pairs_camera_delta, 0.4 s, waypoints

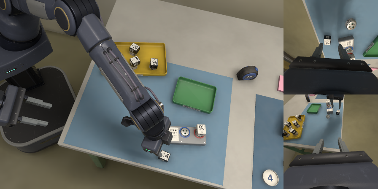R -297 61 738, 81 28 52, -4 90 -43, 48. L 68 170 799, 24 53 81, 41 -82 41, 51. Camera 865, 6 -43 -90

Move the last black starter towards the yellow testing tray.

R: position x=+0 y=+0 z=+0 | L: position x=+4 y=+16 z=-7 rotation rx=-0.5 ry=+0.7 rz=-1.1
